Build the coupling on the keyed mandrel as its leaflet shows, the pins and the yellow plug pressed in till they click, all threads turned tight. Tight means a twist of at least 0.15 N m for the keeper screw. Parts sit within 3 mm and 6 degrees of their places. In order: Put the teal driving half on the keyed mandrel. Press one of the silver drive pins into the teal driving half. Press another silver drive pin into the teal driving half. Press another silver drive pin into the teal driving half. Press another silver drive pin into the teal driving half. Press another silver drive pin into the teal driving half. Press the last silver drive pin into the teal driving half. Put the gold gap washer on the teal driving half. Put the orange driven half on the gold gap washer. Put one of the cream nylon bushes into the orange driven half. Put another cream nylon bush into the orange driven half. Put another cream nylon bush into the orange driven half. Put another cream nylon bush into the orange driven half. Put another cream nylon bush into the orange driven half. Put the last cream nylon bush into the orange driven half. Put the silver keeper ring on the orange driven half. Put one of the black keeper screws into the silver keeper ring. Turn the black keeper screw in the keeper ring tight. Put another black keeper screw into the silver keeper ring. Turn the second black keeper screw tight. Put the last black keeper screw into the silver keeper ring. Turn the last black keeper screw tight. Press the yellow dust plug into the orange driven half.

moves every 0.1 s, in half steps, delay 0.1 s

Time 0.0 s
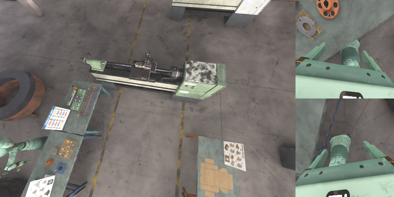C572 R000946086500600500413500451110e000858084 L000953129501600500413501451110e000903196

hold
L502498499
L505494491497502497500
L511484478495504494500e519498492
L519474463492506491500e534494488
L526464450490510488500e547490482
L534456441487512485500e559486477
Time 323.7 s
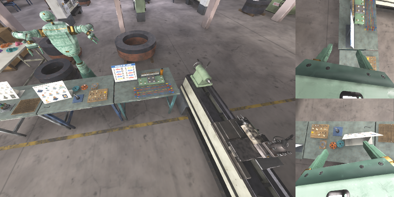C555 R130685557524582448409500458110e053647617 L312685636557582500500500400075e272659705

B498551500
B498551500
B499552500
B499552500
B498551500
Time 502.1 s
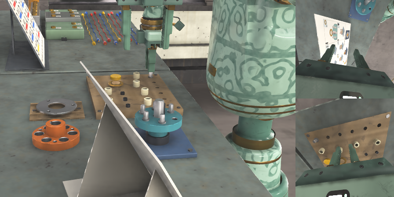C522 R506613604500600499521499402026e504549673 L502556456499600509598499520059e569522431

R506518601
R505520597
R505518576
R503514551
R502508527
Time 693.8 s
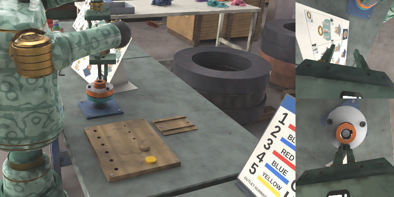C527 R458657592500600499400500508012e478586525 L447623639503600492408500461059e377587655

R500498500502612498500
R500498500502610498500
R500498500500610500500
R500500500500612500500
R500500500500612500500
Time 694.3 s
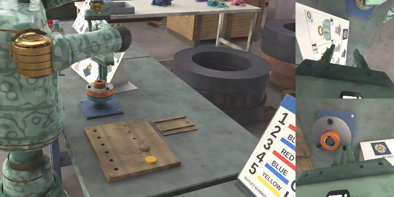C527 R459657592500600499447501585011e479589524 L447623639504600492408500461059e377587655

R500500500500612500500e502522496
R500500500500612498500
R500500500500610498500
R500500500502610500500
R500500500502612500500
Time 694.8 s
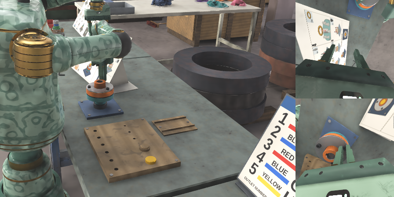C527 R459657592501600499547500588011e479594524 L447623639504600492408500461059e377587655

R500500500500604500510
R500498500500564500506
R498500500500522500500
hold
R498500498500492500500
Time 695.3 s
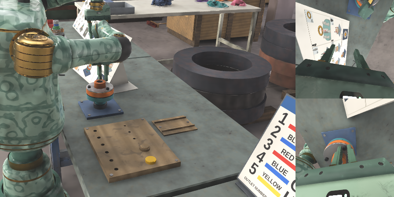C527 R459657592501600499589500546017e479597523 L447623639503600492408500461059e377587655

R500498498500454500500
R500498498500412500500
R500500500500392500500
R498500500500388500500e500488502
R500498498500388500500
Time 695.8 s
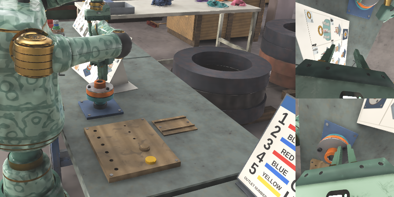C527 R459657592501600499543500590017e479594523 L447623639503600492408500461059e377587655

R500498498500388502500
R500498500500388500500
R498500500500390500500
R498500498498388500500
R500498498498388500500
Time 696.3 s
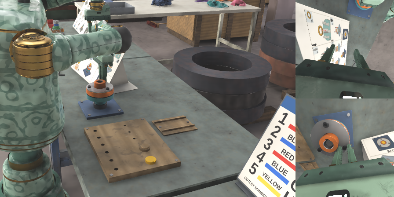C527 R458657592501600500444501583017e479590524 L447623639503600492408500461059e377587655

R500498500500390500500
R500500500500390502500
R500500498500388502500
R500498500500388500500
R500498500500388500500e500494498
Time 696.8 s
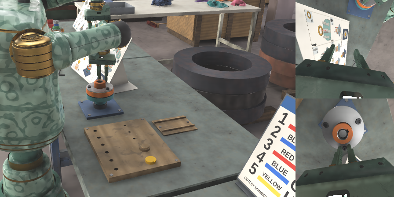C527 R458657592500600500400500493017e478585525 L447623639503600492408500461059e377587655

R498498498500390502500
R500500498498388500500
R500500500500388500500
R498500500500388500500
R500498498500390500500
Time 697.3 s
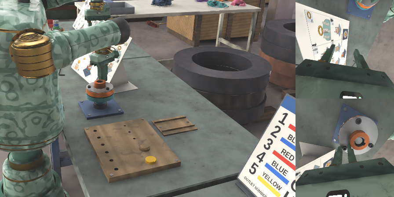C527 R458657592501600500456500410017e477583525 L447623639503600492408500461059e377587655

R500498498498390500500
R500500498498388500500
R500500500500388502500
R500498500500396502500
R500498500500436500500e500502500
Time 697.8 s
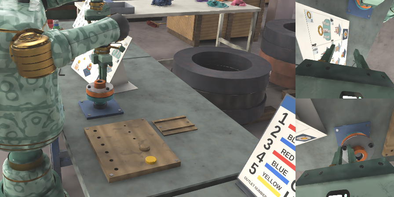C527 R459657592500600500555500416017e477580525 L447623639503600492408500461059e377587655

R498500498498478500500
hold
R500500500500500500483
hold
hold
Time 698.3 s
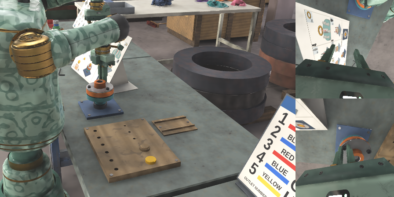C527 R458657592500600499570499428012e477581526 L447623639503600492408500461059e377587655

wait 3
R500498500502546498500
R500498500502592498500
R500498500500610500500
R500498500500612500500
R500498500502612500500
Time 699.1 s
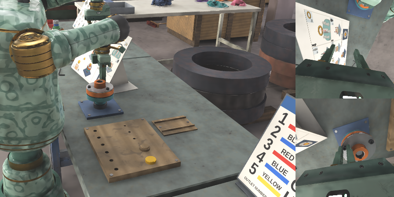C527 R458657592501600499523499403012e477581526 L447623639503600492408500461059e377587655

R500498500502612498500
R500498498500612498500e504514498
R500498498500610500500
R500498498502612500500
R500498498502612500500
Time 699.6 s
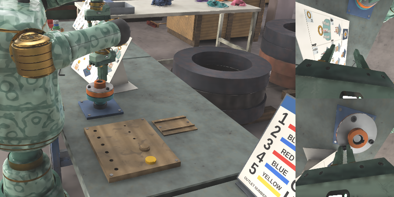C527 R458657592500600499427500431012e478584525 L447623639503600492408500461059e377587655

R500498498500610500500
R500498498500610498500
R500498498500612498500
R500498498500612500500
R500498498500612500500
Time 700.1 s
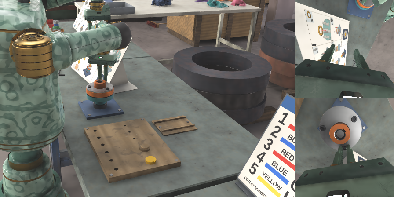C527 R459657592501600500404501528012e478587524 L447623639504600492408500461059e377587655

R500498498500612500500e502520500
R500498498500610500500
R500498498500610500500
R498498500500612500500
R498498500500612498500
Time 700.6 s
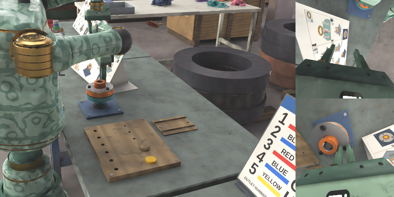C527 R459657592500600499486501599012e479592524 L447623639503600492408500461059e377587655

R498498500502610498500
R500498500502610500500
R500498500502612500500
R500498500500604500510e498526496
R500498500500566500505
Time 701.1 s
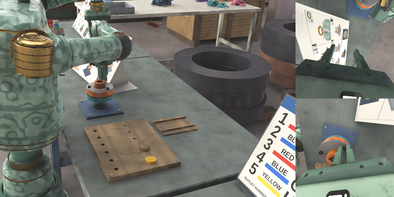C527 R459657591501600500572500570012e479596523 L447623639503600492408500461059e377587655

hold
hold
R498500498500492500500
R498498498500454500500
R500498500500412500500
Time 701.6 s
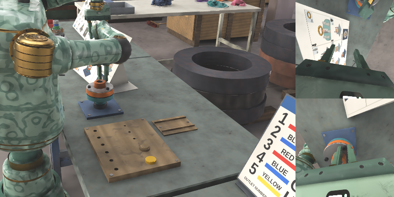C527 R459657592501600499588500548017e479598523 L447623639503600492408500461059e377587655

R500500500500392502500
R500500500500388502500
R500498498500388500500
R498498498500388500500
R498498500500388500500
